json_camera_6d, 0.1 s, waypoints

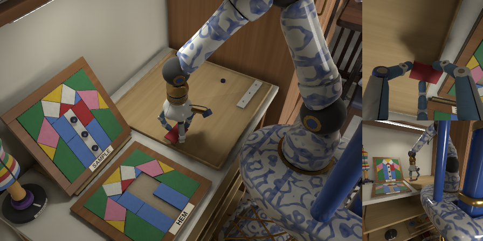R -7 30 1042, 2 63 78, -75 52 -40, 49, tips 0 -32 146, 28 16 146, -29 16 146. Base. Camera 845, -1 -68 -73
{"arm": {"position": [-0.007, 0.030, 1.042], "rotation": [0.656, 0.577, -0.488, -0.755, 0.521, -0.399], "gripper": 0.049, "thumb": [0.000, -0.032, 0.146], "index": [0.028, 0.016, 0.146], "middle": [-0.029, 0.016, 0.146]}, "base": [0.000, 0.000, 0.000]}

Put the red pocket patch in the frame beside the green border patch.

{"arm": {"position": [-0.017, 0.056, 1.019], "rotation": [0.853, 0.391, -0.346, -0.521, 0.683, -0.512], "gripper": 0.035, "thumb": [0.000, -0.029, 0.145], "index": [0.022, 0.015, 0.144], "middle": [-0.021, 0.013, 0.144]}, "base": [0.000, 0.001, 0.001]}
